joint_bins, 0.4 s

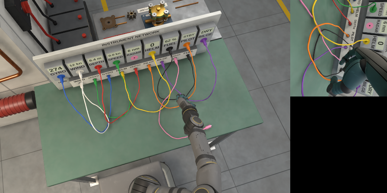R joints 125 44 79 128 58 -2 -171, 394 -314 111, 35 -63 -70, 87 49 0, 21, tips 13 16 90, 13 63 91, 5 36 62. Torso joints 579. Base. Camera 66 -12 1181, 35 -10 -93, -29 -96 -1

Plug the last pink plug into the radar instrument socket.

136 59 112 126 138 169 175 67 128 128 128 128 128 128 128 128 128 128 128 128 128
